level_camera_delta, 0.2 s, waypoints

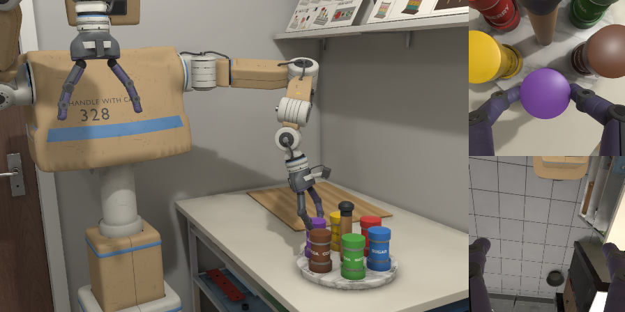R -266 99 962, 0 100 0, 88 0 48, 126, tips 0 -74 146, 0 74 147. L 196 454 1245, 26 95 -16, -51 0 -86, 47, tips 0 30 145, 0 -33 146. Base. Camera 568, -1 21 98, 100 4 0

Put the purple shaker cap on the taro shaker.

R500501500 L499510502501500501485t500470489i500545481
